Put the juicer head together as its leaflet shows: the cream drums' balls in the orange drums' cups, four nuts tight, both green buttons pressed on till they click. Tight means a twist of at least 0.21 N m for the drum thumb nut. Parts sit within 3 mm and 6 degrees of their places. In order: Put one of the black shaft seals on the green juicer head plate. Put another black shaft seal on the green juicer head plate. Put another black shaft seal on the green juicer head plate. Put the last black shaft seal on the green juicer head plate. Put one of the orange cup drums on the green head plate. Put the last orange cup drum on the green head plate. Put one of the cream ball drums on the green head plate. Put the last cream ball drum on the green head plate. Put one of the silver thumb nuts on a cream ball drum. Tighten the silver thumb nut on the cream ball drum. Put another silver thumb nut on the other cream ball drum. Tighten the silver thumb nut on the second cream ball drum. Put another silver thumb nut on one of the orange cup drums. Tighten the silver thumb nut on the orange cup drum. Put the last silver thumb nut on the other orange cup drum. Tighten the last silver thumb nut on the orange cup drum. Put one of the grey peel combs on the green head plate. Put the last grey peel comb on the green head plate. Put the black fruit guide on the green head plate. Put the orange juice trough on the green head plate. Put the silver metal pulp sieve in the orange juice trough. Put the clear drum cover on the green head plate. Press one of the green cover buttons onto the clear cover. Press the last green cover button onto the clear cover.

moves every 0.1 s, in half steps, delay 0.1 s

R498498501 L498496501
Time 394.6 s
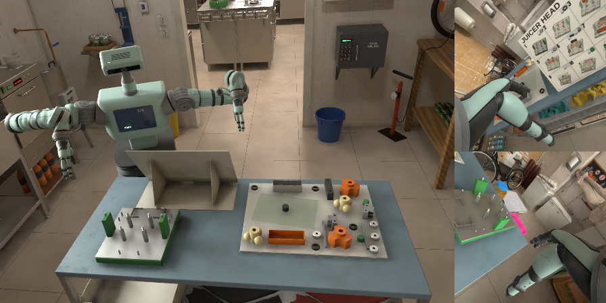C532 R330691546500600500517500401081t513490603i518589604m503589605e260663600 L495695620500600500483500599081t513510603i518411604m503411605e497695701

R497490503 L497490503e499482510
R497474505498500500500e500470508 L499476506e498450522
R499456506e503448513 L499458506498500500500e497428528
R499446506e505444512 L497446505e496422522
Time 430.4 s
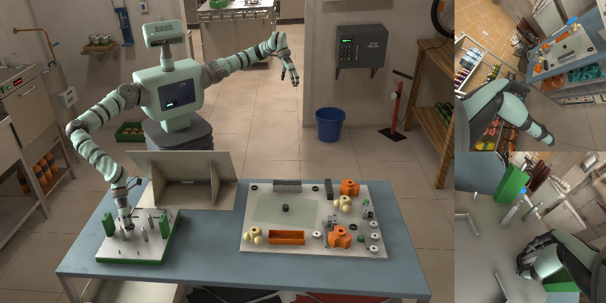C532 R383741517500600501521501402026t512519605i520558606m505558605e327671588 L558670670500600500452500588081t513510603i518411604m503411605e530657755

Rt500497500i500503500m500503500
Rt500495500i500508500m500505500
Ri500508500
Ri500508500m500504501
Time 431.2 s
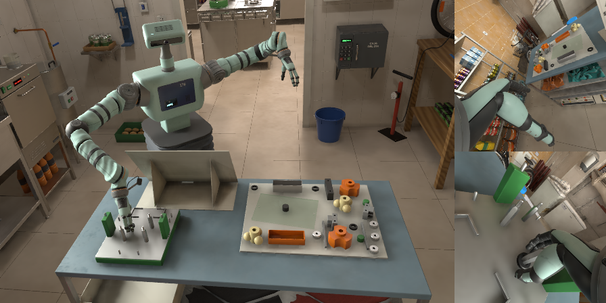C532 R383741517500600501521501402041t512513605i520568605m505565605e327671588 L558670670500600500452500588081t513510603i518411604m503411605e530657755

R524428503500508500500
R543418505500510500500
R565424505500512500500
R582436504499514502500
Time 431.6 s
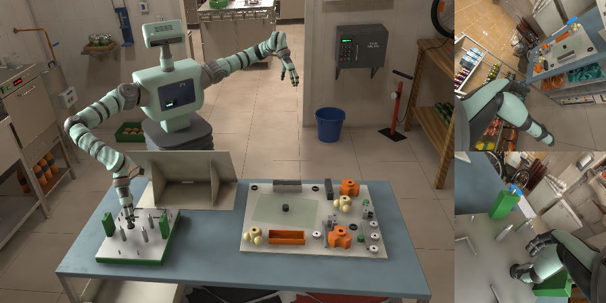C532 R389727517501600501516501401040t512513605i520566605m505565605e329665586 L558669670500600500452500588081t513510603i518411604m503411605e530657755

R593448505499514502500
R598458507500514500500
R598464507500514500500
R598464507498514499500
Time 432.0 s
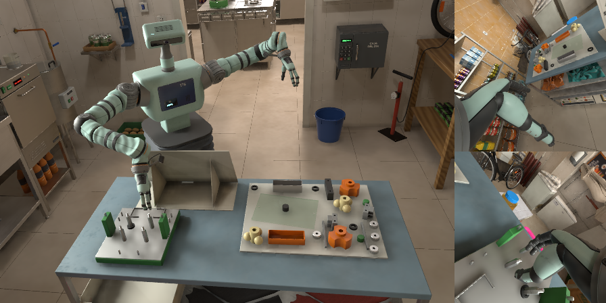C532 R409716518501600501505501400040t512513605i520566605m505565605e343662580 L558670670500600500452500588081t513510603i518411604m503411605e530657755

R594466508498512501500
R589468508499512502500
R575472506500510500500
R561476504498508499500e575482502
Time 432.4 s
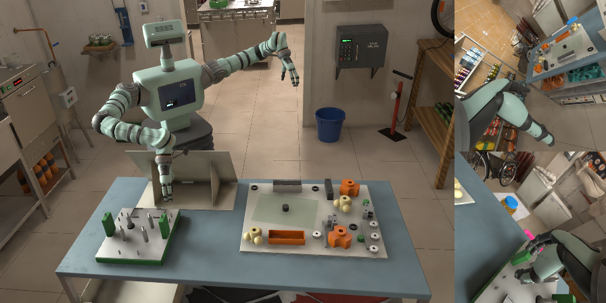C532 R430709520500600501495501400040t512513605i520566605m505565605e364659577 L558670670500600500452500588081t513510603i518411604m503411605e530657755

R545482503498506499500
R530486505498504499500
R513492504
R502494501
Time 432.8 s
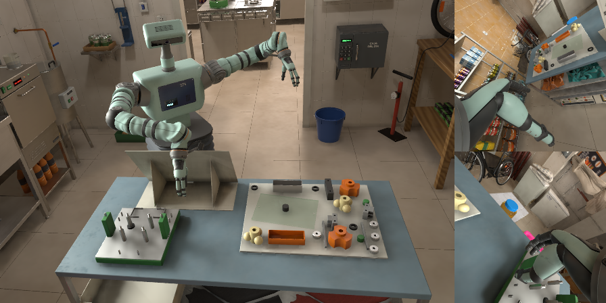C532 R441706520500600500490500400040t512513605i520566605m505565605e376656578 L558670670500600500452500588081t513510603i518411604m503411605e530657755

hold
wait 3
R496498501
hold
hold
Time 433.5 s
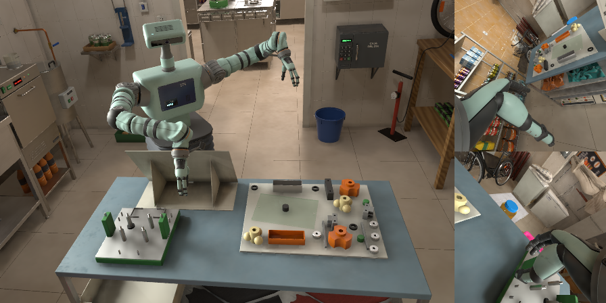C532 R442705520500600500490500401040t512513605i520566605m505565605e377656578 L558670670500600500452500588081t513510603i518411604m503411605e530657755

hold
B501501500
B505505501
R498498501 B510511502
B516518504
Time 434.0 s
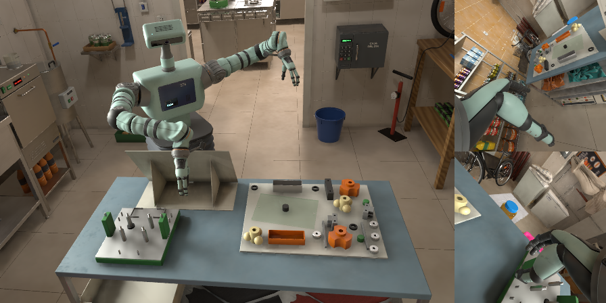C532 R443705520500600500490500400040t512513605i520566605m505565605e378656578 L559669670500600500452501588081t513510603i518411604m503411605e531657755

B521523505
B526528506
B531534507
B535538508
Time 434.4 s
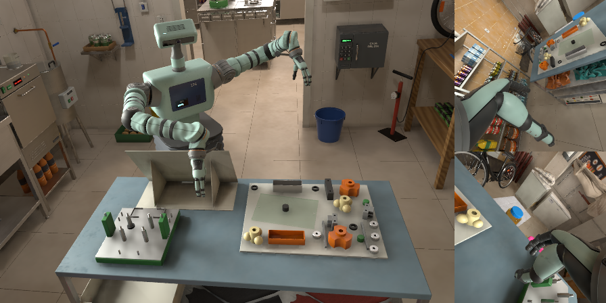C532 R461705517500600500492500400040t512513605i520566605m505565605e393656574 L574669669500600500450500587081t513510603i518411604m503411605e543657754

B538541509
B541545509
B544548510
B546550510
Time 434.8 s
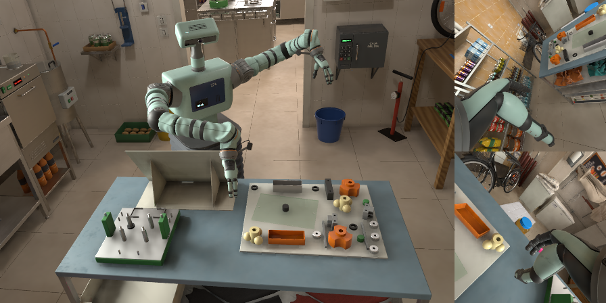C532 R491705512500600500494500400040t512513605i520566605m505565605e420656568 L600669667500600500448500585081t513510603i518411604m503411605e565657752

B546551510
B547552511
B547552511
B546552511
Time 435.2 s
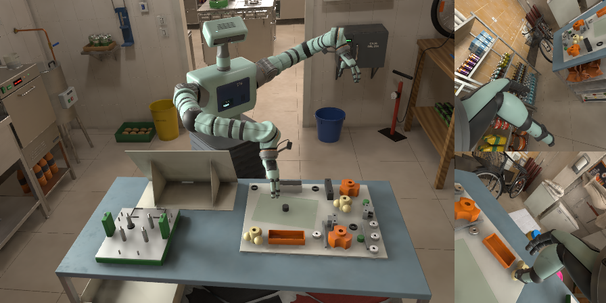C532 R527705508500600500498500400040t512513605i520566605m505565605e453656561 L631670667500600500445500584081t513510603i518411604m503411605e593657750

B545550510
B543547510
B540544509
B537540508
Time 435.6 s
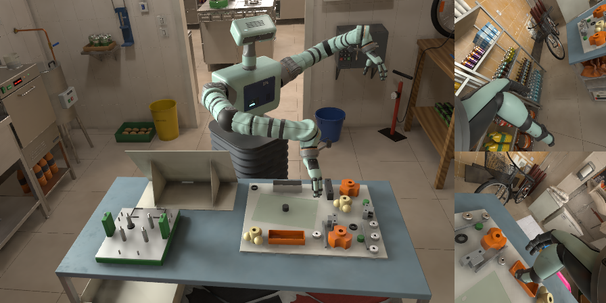C532 R561705506500600500501500400040t512513605i520566605m505565605e486656556 L660670667500600500442500582081t513510603i518411604m503411605e620657749

B534536508
B530532507
B525527505
B519522504
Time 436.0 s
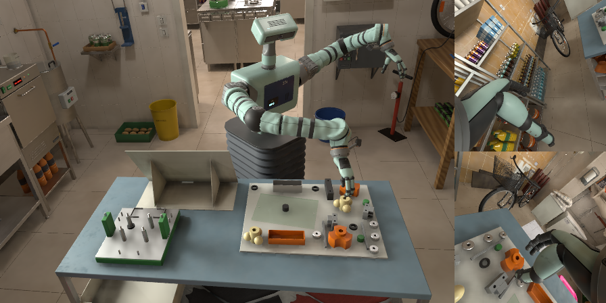C532 R586705504500600500503500400040t512513605i520566605m505565605e510656553 L681670668500600500441500581081t513510603i518411604m503411605e640657749

B514516503
B509510502
hold
hold
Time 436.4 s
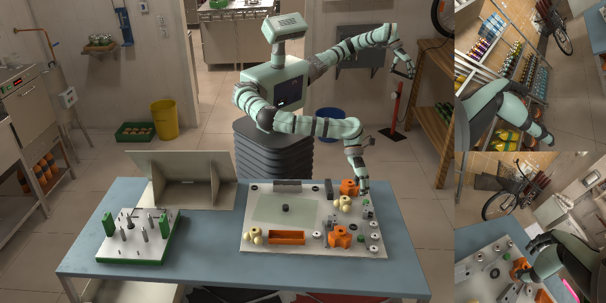C532 R595705504500600500504500400040t512513605i520566605m505565605e521656551 L689670668500600500440500580081t513510603i518411604m503411605e649657749

hold
hold
hold
hold
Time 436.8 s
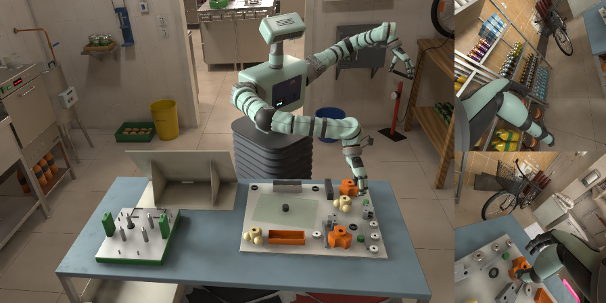C532 R594705504500600500504500400040t512513605i520566605m505565605e522656552 L688669668500600500440500580081t513510603i518411604m503411605e649657749

hold
hold
hold
hold
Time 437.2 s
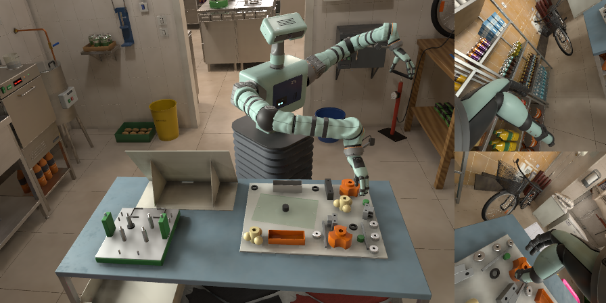C532 R595705504500600500504500400040t512513605i520566605m505565605e522656552 L689670668500600500440500580081t513510603i518411604m503411605e649657749

E499500
E484500
E456500
E422500
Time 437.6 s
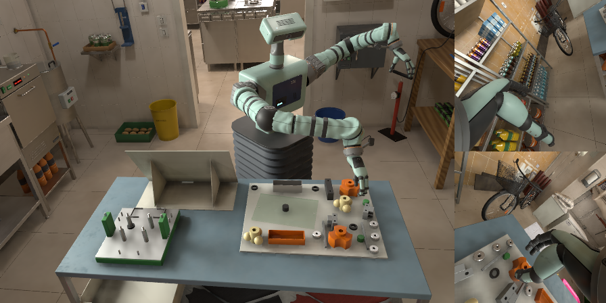C532 R595705504500600500504500400040t512513605i520566605m505565605e522656552 L689670668500600500440500580081t513510603i518411604m503411605e649657749

E391500
E370500
E362500
E367500
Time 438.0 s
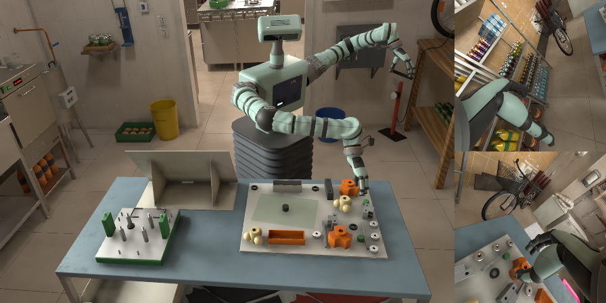C532 R594705504500600500504500400040t512513605i520566605m505565605e522656552 L689670668500600500440500580081t513510603i518411604m503411605e649657749

E387500
E417500
hold
hold
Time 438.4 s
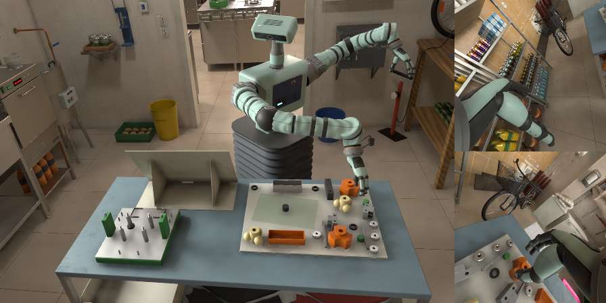C532 R595705504500600500504500400040t512513605i520566605m505565605e522656552 L689670668500600500440500580081t513510603i518411604m503411605e649657749

hold
hold
hold
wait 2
R494522499
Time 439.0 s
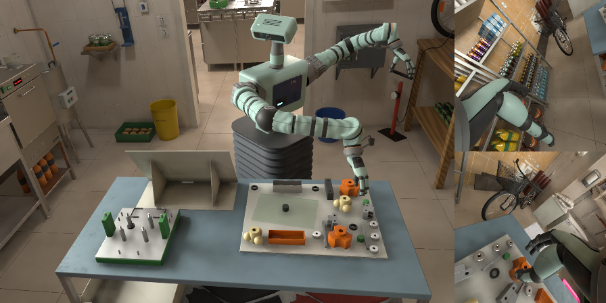C532 R595705504500600500504500400040t512513605i520566605m505565605e522656552 L689670668500600500440500580081t513510603i518411604m503411605e649657749

R493552497
R494572494e506530501
R493580493500502500500
R491576494
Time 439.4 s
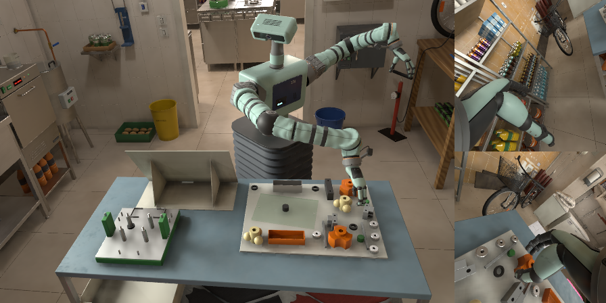C532 R594718503500600500504500400040t512513605i520566605m505565605e523660552 L689670668500600500440500580081t513510603i518411604m503411605e649657749

R492566496
R493548497
R496534501
R496520501
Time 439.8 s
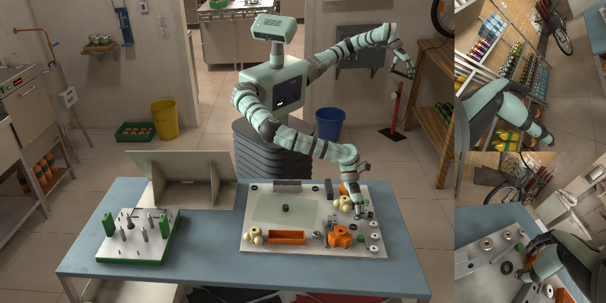C532 R593730502499600500503500400040t512513605i520566605m505565605e524668552 L689670668500600500440500580081t513510603i518411604m503411605e649657749

R496508501
R498500501
R498498501
hold
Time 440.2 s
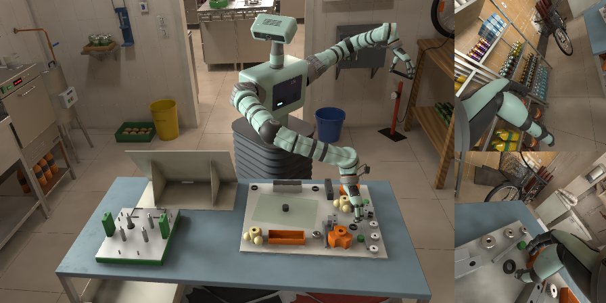C532 R593734502500600500503500400040t512513605i520566605m505565605e525670552 L689670668500600500440500580081t513510603i518411604m503411605e649657749

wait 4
R497516502
R498536504501502497500e511516505
R498546504e512520507
R497546502
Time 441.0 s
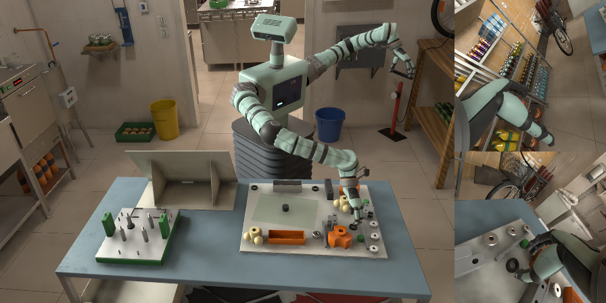C532 R593738502500600500502500400040t512513605i520566605m505565605e525672553 L689670668500600500440500580081t513510603i518411604m503411605e649657749

R497536502
R497522502
R496512501
hold
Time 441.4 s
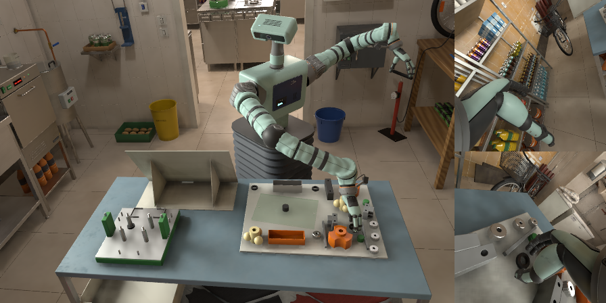C532 R593746502501600500502500400040t512513605i520566605m505565605e527676554 L689670668500600500440500580081t513510603i518411604m503411605e649657749

hold
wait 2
Rt500503500i500497500m500498500
R498500501t500505500i500495500m500495500
Ri500495500
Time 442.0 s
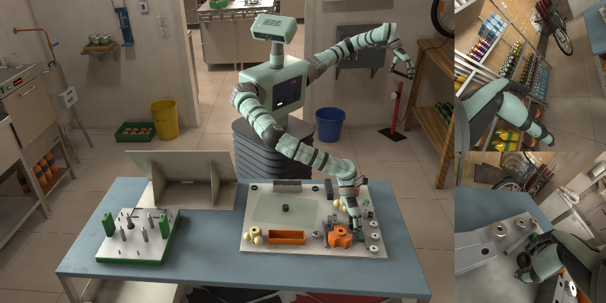C532 R593747502501600500502500400038t512514605i520565605m505565605e527677554 L689670668500600500440500580081t513510603i518411604m503411605e649657749

Rt501505500i500495500m500495500
Rt501505500i500495500m500495500
R497494499i500494500m500495500
R496488501t500505500i500494500m500495500
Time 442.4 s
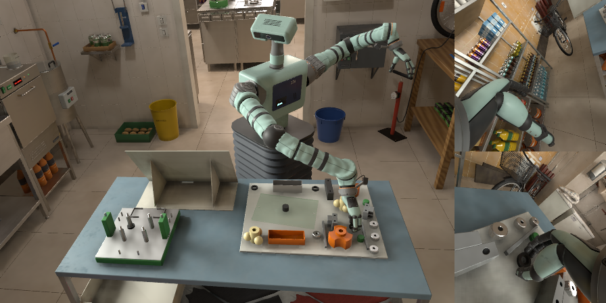C532 R593747502501600500502500400028t512518605i520559606m505558605e527677554 L689670668500600500440500580081t513510603i518411604m503411605e649657749

R496480501t500501500i500496500m500495500
R498474501t500504499i500498499m500500499
R497472499m500501499
R496476501
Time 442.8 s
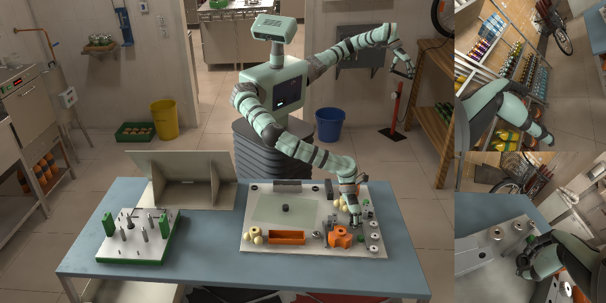C532 R593744502501600500502500400026t512517605i520556606m505555605e526675554 L689670668500600500440500580081t513510603i518411604m503411605e649657749

R497484502
hold
hold
hold
R479478497
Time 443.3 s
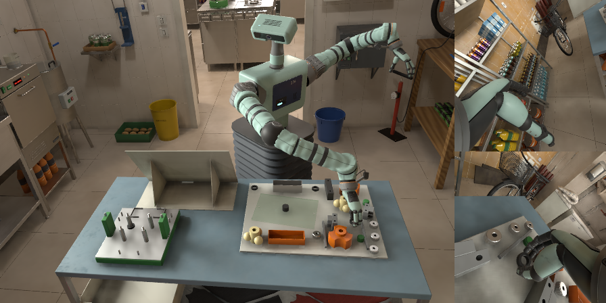C532 R593740502501600500502500400026t512519604i520557605m505557605e526673553 L689670668500600500440500580081t513510603i518411604m503411605e649657749

R460458493500504500500
R440444489500506500500
R425436488500506500500
R413434485501508502500
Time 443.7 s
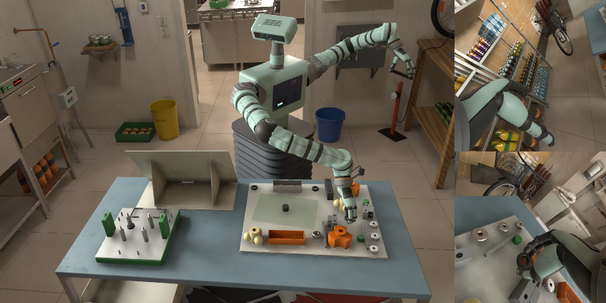C532 R586733501501600500500500400026t512519604i520557605m505557605e518667550 L689670668500600500440500580081t513510603i518411604m503411605e649657749

R412432484503508501500
R411432485503508501500
R411432485501508502500t501503500i499498500m500498500
R413436485501508502500
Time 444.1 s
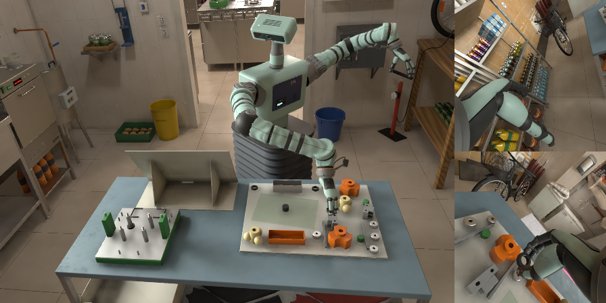C532 R567719497501600500494500400026t512519604i520557605m505557605e501656549 L689670668500600500440500580081t513510603i518411604m503411605e649657749

R419438487500508500500
R430446489500506500500
R443456490501504502500
R456466491501504502500
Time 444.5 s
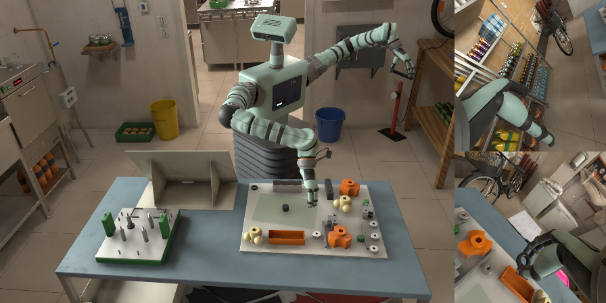C532 R552707494501600499489499401026t513519605i520557606m505557605e486648551 L689670668500600500440500580081t513510603i518411604m503411605e649657749

R468474495
R483486499500502500500
hold
hold
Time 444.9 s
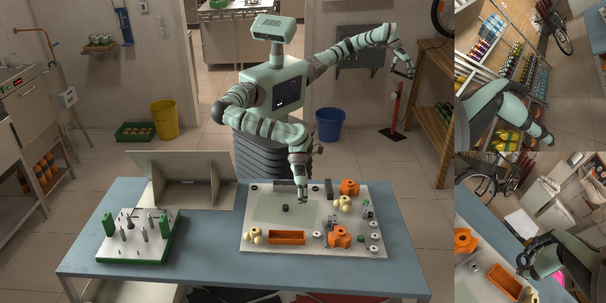C532 R544701493501600500487500401026t513519605i520557606m505557605e481646553 L689670668500600500440500580081t513510603i518411604m503411605e649657749

hold
hold
hold
R499496503
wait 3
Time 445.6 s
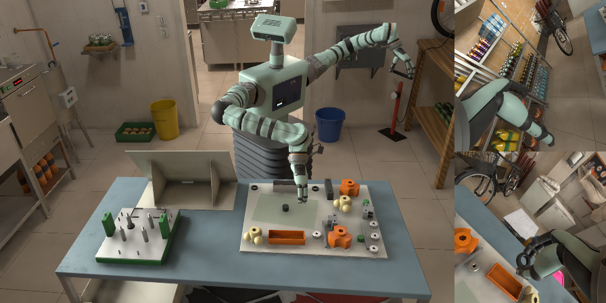C532 R544701493500600500487500401026t513519605i520557606m505557605e481646553 L689670668500600500440500580081t513510603i518411604m503411605e649657749

B499499500
B494494500
B488488500
B482482500
R487496502 B476476500
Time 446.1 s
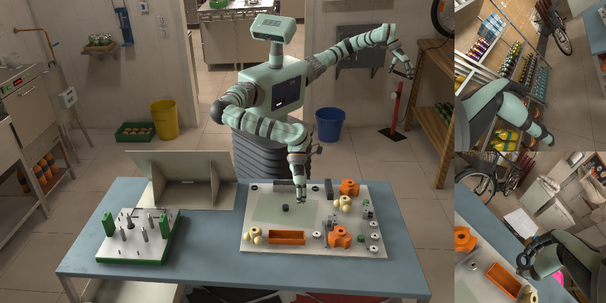C532 R541701493500600500487500401026t513519605i520557606m505557605e478646553 L687670669499600500440500580081t513510603i518411604m503411605e646657749

B470470500
B465465500
B461461500
B457457500
